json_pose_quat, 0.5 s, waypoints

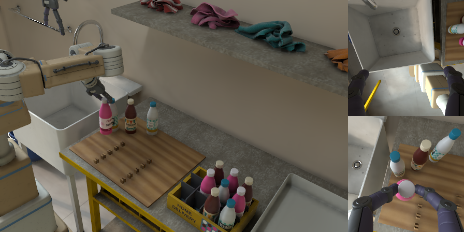R 451 -96 244, 50 15 -85, 28 -96 0, 22, tips 0 -19 145, 0 20 146. L 454 281 454, 0 0 -100, 0 -100 0, 126, tips 0 75 146, 0 -74 147. Base. Camera -252 -1133 1051, 61 54 -58, 70 -71 7
{"right": {"position": [0.451, -0.096, 0.244], "rotation": [0.039, -0.953, -0.134, -0.268], "gripper": 0.022, "thumb": [0.000, -0.019, 0.145], "index": [0.000, 0.020, 0.146]}, "left": {"position": [0.454, 0.281, 0.454], "rotation": [0.000, -1.000, 0.001, 0.001], "gripper": 0.126, "thumb": [0.000, 0.075, 0.146], "index": [0.000, -0.074, 0.147]}, "base": [0.000, 0.000, 0.000]}

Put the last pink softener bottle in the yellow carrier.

{"right": {"position": [0.484, -0.218, 0.304], "rotation": [0.012, -0.962, -0.044, -0.269], "gripper": 0.008, "thumb": [0.000, 0.002, 0.136], "index": [0.000, -0.011, 0.131]}, "left": {"position": [0.454, 0.280, 0.454]}}
